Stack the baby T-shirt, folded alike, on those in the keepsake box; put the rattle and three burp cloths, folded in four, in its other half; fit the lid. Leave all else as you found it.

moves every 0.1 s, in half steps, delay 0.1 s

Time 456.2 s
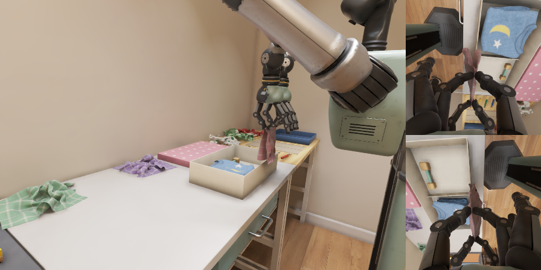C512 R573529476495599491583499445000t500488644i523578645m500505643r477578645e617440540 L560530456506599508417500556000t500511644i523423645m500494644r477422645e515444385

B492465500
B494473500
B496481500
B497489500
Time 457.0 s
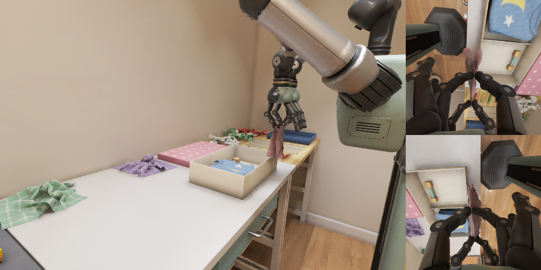C512 R585529487495599491583499445000t500488644i523578645m500505643r477578645e631440553 L572530466506599509417500556000t500511644i523423645m500494644r477422645e529444398

hold
hold
hold
hold
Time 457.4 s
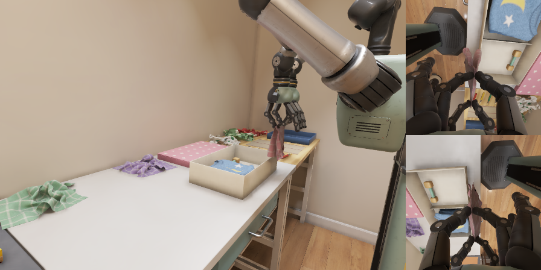C512 R585529487495599491583499445000t500488644i523578645m500505643r477578645e631440553 L572530467506599509417500556000t500511644i523423645m500494644r477422645e529444398

hold
hold
hold
R506504497 L506502499
R513508495 L512508497
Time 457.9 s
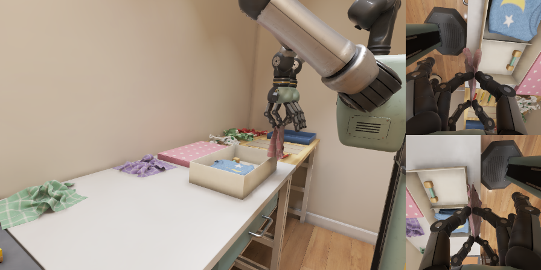C512 R585529487495599491583499445000t500488644i523578645m500505643r477578645e631440553 L572530467506599509417500556000t500511644i523423645m500494644r477422645e529444398

R517516494 L516516498
R519522494500502502500 L518522498
R515532495 L514532497
R508538497 L506538499
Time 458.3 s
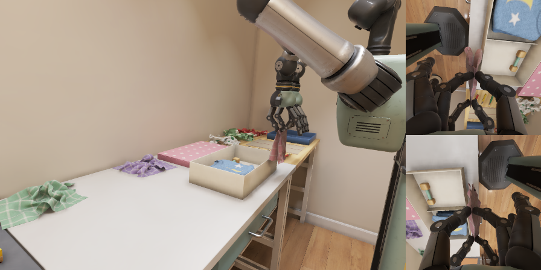C512 R588533486494599491583500444000t500488644i523578645m500505643r477578645e630442554 L575534466506599509417500556000t500511644i523423645m500494644r477422645e529445401

R502538498 L502538500
R498532502498500498500 L498532502498500498500
R487524509496500496500 L487524507496502496500
R476516516495498493500 L476516516497502494500
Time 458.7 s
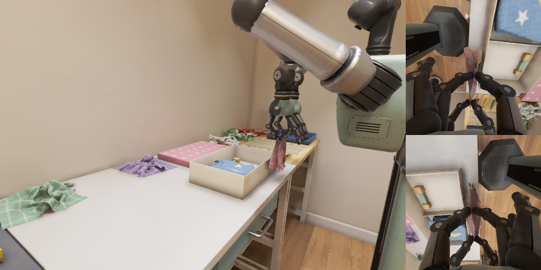C512 R588542486495599490583498444000t500488644i523578645m500505643r477578645e625447555 L575542467507599507417502556000t500511644i523423645m500494644r477422645e526449405

R466510523495500493500e495516506 L466512523497500494500
R459510526497500494500e494512503 L461508526497500494500
R459510526497500494500e490516503 L461510526495500493500
R463514525495500493500e488518503 L463514525495500493500
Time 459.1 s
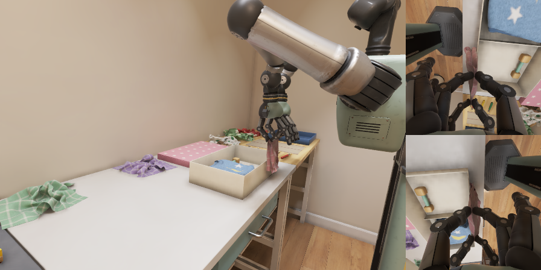C512 R580545491501599487583492445000t500488644i523578645m500505643r477578645e624450556 L567545472513599504418508556000t500511644i523423645m500494644r477422645e524454406

R468516521495500493500 L468516523497500492500
R470518521497500494500 L470518521497500492500
R470520519497500494500 L470520521497500494500e500510520
R472522517495500493500 L472522519496500496500
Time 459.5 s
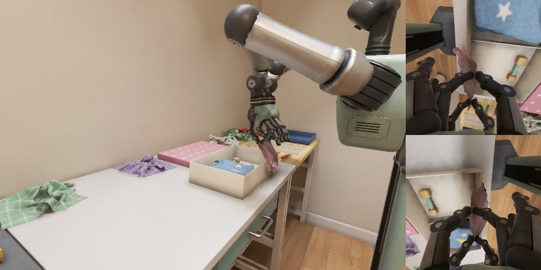C512 R572549497507598483582485445000t500488644i523578645m500505643r477578645e621454557 L559549477519598500419516556000t500511644i523423645m500494644r477422645e523457408

R472524519495500493500 L472522519495500493500
R472524519497498494500 L472524519495500493500
R472524517498498496500 L474526520496500496500
R472524517498500498500 L474526518498500496500
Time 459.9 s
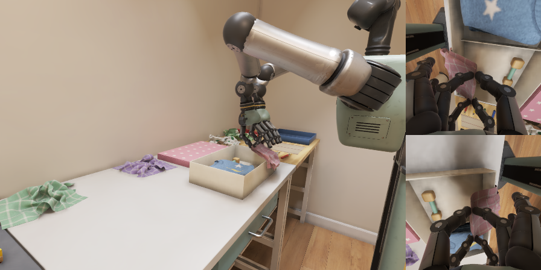C512 R566554501512597479582479447000t500488644i523578645m500505643r477578645e617458556 L553555482524597496420522555000t500511644i523423645m500494644r477422645e523460414

R474526518498500498500 L474524518
R474524516498500498500 L474524518498500498500
R477522514498500498500 L478522516
R481520512 L483520512
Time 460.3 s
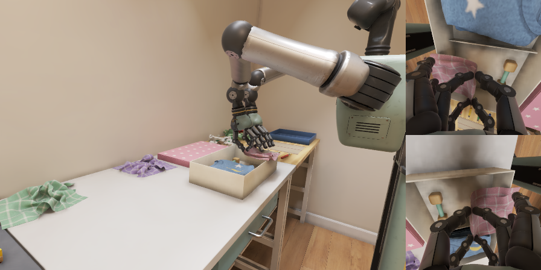C512 R560560505514596478581476447000t500488644i523578645m500505643r477578645e612462554 L547561486526596495420525555000t500511644i523423645m500494644r477422645e522464419

R487514509500500500500 L487514509500500500500
R493508505 L493508505
R498504502 L498504502
R500500500500500500500 L500500500500500500500
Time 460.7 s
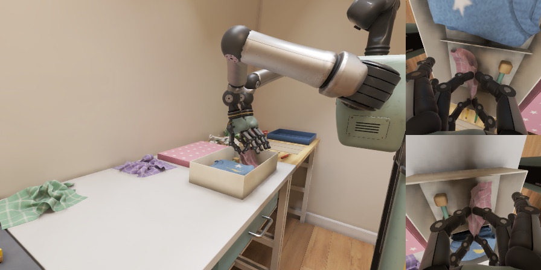C512 R557563507515596477581475447000t500488644i523578645m500505643r477578645e610465553 L544564488527596494420525555000t500511644i523423645m500494644r477422645e523466421

hold
hold
L502500498
R500500500 L502502500
R500504502 L500504500
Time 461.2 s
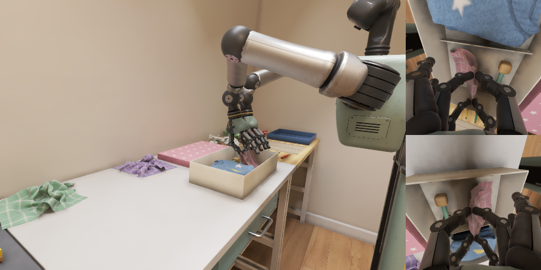C512 R557563507515596477581475447000t500488644i523578645m500505643r477578645e610465553 L544564488527596494420525555000t500511644i523423645m500494644r477422645e523466422

R498506502 L498504502
R496506502 L496506502
R496508502 L496508502
R498508502 L496508502
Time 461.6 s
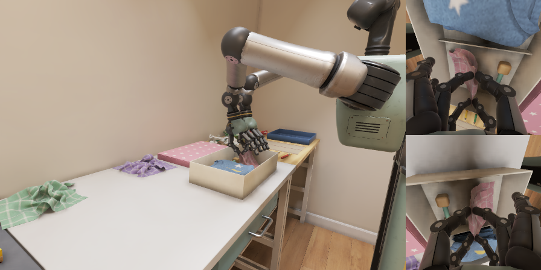C512 R556565508515596477581475447000t500488644i523578645m500505643r477578645e609466552 L543566488527596494420525555000t500511644i523423645m500494644r477422645e522468423

R498508502 L498508502
R496508502 L498508502502500500500
R496508502 L496508502
R498508502 L496508502
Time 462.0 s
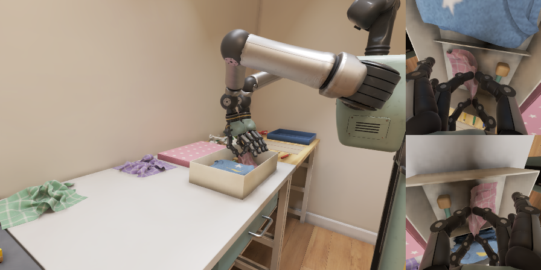C512 R555567508515596477581475447000t500488644i523578645m500505643r477578645e608467552 L542568489527596495420525555000t500511644i523423645m500494644r477422645e522468423

R498508504 L498508502
R498508504502502502500 L500508502
R496508502 L498508502500500502500
R498508500e493502493 L498508502
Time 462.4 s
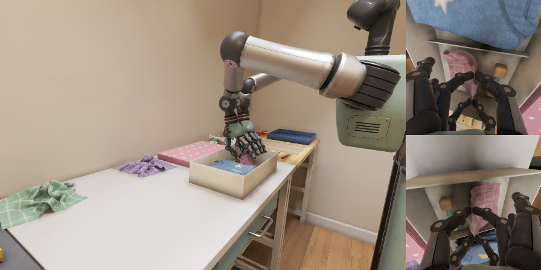C512 R554569509515596478581475447000t500488644i523578645m500505643r477578645e607468552 L541570489527596495421525555000t500511644i523423645m500494644r477422645e522470424

R498508500 L498508502502500502500
R498508502502500502500 L498508502
R498508502 L498508502
R500508502 L498508502502500502500
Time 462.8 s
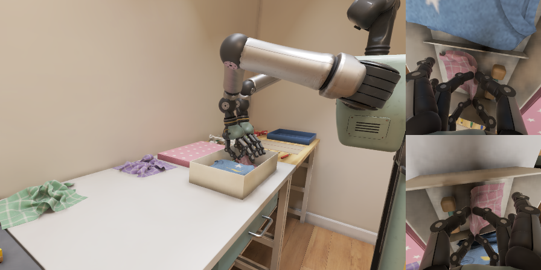C512 R553571509514597478581476446000t500488644i523578645m500505643r477578645e606469551 L540572490526597495420524555000t500511644i523423645m500494644r477422645e522471424

R500510502500500502500 L498510502
R498510502 L500510500
R498508502502500502500 L500508500502500502500
R498508502 L498508502
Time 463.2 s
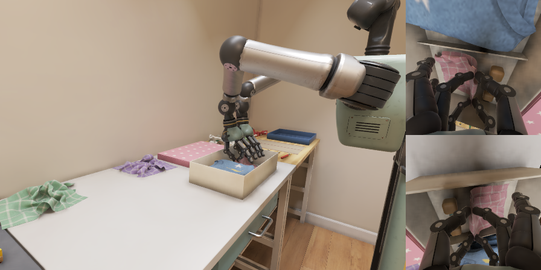C512 R552574510513597479581477446000t500488644i523578645m500505643r477578645e606470551 L539575491525597496420523556000t500511644i523423645m500494644r477422645e522472425

R500508500502500502500 L498508500
R500506500 L500506500
R500504500 L500504500
hold
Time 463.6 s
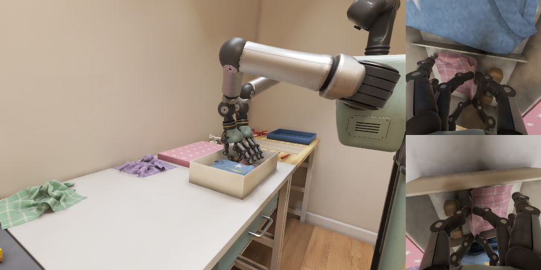C512 R551576510512597480581479446000t500488644i523578645m500505643r477578645e606471551 L538576491524597497420522556000t500511644i523423645m500494644r477422645e522473425

hold
hold
Rt500511495i500502499m500488494r500502499 L502498500500500502500t500488495i500498499m500514493r500498499
R502496498t500505498i500511494m500496499r500511494 L502496500t500495498i500489494m500505498r500490495
R504496498500498502500t500496500i500519488m500508502r500517490 L504496498502500502500t500504500i500483490m500493501r500482490
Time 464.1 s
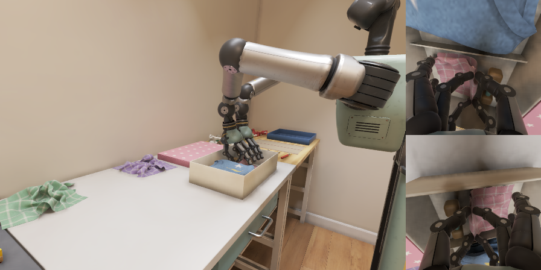C512 R551576510512597480581479446000t500488644i523578645m500505643r477578645e605471551 L538577491523597497420521556000t500511644i523422645m500494644r477422645e522474425

Rt500493501i500515491m500513503r500516490 Lt500508501i500480487m500488503r500483489
Rt500492501i500513491m500514503r500513491 Lt500510501i500485490m500487503r500487491
Ri500509493m500508502r500509494 Lt500506501i500490493m500492502r500491492
Rt500497501i500506495m500502501r500506495 Lm500497500
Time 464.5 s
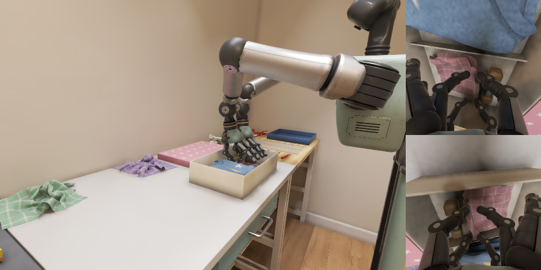C512 R551576510511597480582480447015t500483644i523596634m500516646r477596634e606471551 L538576491523597497420520556015t500517645i523401632m500484646r477403634e522473425

Rr500504497
Lr500496496
Lr500496496
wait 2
R502492498 L502492500
